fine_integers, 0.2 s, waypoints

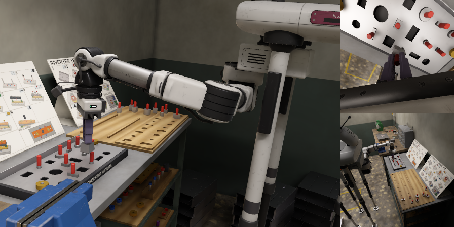R 560 398 971, 0 0 -100, 79 -61 0, 11. Camera -30 1107 1294, 42 -87 -25, -89 -45 9
55968,39832,97127,28186,13859,-53,1116

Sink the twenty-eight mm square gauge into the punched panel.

55289,42482,95027,28246,13738,-53,0
